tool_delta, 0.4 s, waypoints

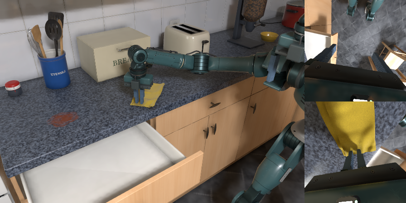R -58 568 906, 1 100 0, 96 -1 -29, 12. L 348 302 546, 0 100 0, 57 0 -82, 110. Camera 1503, 0 54 84, 100 1 0

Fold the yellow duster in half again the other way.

R499499511503500500500 L500500500
